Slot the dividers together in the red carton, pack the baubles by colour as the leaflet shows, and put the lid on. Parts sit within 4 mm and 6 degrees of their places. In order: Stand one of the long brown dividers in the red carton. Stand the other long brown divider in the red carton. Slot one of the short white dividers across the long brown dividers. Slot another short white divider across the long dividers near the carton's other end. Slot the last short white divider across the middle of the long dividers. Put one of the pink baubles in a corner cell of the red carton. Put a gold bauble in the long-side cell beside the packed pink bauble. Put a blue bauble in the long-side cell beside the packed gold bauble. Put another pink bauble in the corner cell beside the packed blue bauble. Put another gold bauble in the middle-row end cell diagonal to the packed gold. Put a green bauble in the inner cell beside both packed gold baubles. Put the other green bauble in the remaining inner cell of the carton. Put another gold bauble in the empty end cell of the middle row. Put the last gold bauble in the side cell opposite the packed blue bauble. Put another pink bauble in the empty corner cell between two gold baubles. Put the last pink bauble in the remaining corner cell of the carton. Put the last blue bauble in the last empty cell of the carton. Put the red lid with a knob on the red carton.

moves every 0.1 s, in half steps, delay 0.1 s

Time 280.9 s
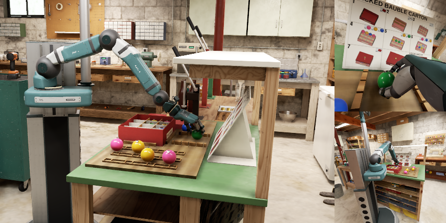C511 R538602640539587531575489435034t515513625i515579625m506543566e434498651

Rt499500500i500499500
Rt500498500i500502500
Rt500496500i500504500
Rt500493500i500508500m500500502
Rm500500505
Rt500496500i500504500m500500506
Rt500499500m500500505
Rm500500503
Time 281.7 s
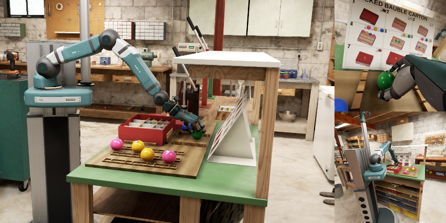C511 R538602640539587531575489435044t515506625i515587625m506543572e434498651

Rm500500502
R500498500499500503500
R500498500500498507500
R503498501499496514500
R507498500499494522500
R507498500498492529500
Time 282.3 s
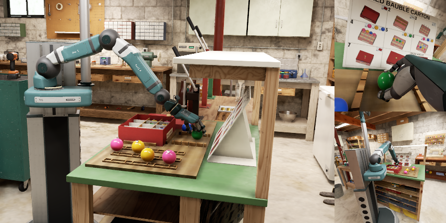C511 R538602640532590531577495436043t515507625i515587625m506543574e434498651

R506498499499492531500
R506498499499492531500
R506498499499490531500
R507500500498490529500
R507500500500490528500
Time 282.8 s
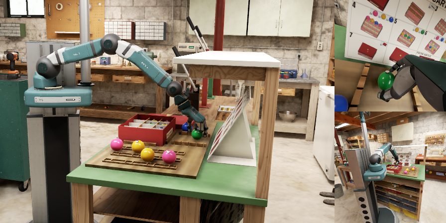C511 R539602640502595532580517443043t515507625i515587625m506543574e437506651

R504500500501490525500
R504500500501492521500
R503500501501496513500
R500500500
hold
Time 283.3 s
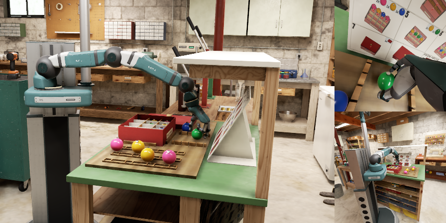C511 R540602640483593531579532448043t515507625i515587625m506543574e440518650

hold
hold
hold
Rt500504500i500495500
hold
Ri500495500
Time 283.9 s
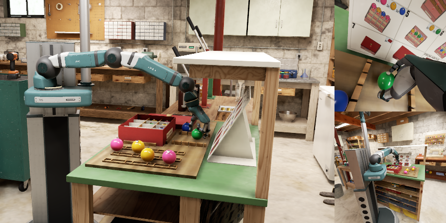C511 R540602640483593531579532448039t515509625i515583625m506543574e440518650

Rt500503500i500495500
Rt500503500i500495500
Rt500503500i500495500
Rt500503500i500495500
Rt500501500i500498500
Rt501505499i501495499m500500498
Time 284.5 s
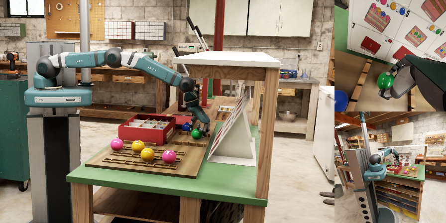C511 R540602640483593531579532448034t515512625i515577625m506543574e440518650

Rm500500497
Rt500506499i500494499m500500497
Rt500506500m500500497
Rm500500497
R500502500m500500497
hold
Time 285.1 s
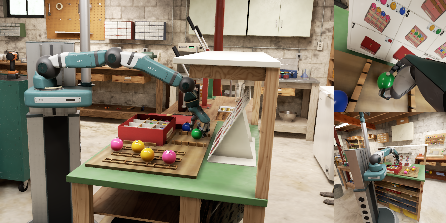C511 R540603640483593531579532448033t515512624i515577625m506543569e440518650

R498500501m500501498
hold
hold
R500496500500502496500
R497490499498504489500
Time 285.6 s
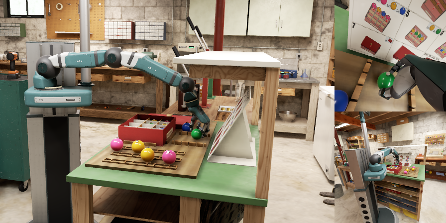C511 R540602640484594532579531448033t515512624i515577625m506544567e440517650

R495490499499506482500
R493494500500508477500
R493496500501510474500
R495498499502512471500
R493498500502510471500
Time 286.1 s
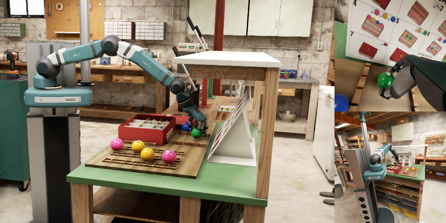C511 R539601640508594532580513441033t515512624i515577625m506544567e436502651

R492500498502510471500
R492500498502510471500
R493502500502508471500
R493504500503508473500
R496504500504508475500
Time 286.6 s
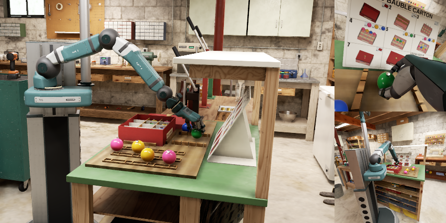C511 R538601639535588532575493434033t515512624i515577625m506544567e434497651

R497506499502506480500
R497510499502504487500
hold
hold
hold
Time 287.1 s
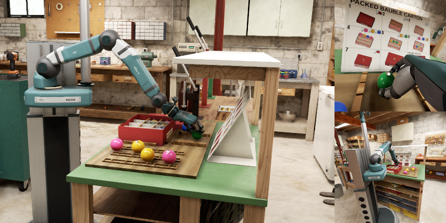C511 R538602639545583532572487432033t515512624i515577625m506544567e434498651

Rt499504500i501496500
Rt500501500i501499500
Rt500499500i500501500
Rt500497500i499503500
Rt500495500i499505500
Ri500504500
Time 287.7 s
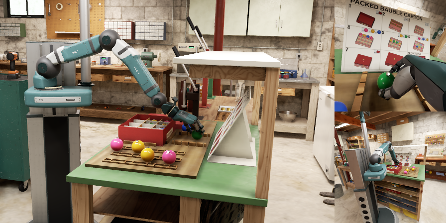C511 R538602639545583532572487432038t515510624i514580625m506544567e434498651

Rt500499500i500504500m500500502
Rm500499505
Ri500502500
Rm500500505
R498498501m500500503
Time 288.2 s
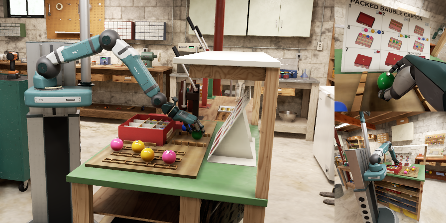C511 R538602639545583532572487432040t515508624i515584625m506543572e434498651

R497494499
R496486498t500501500
R492474495
R491466493
R492468495
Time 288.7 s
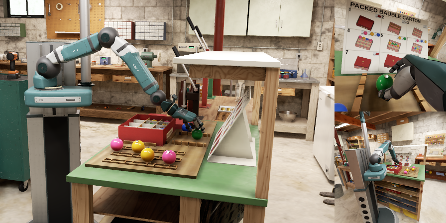C511 R537597638545583532572487432040t515509624i515584625m506543574e432494650

R494474497500502500500
R496486498
hold
R500500500500500500500
hold
Rt500505500i500494500
R500498500497496502500t500511500i500488500
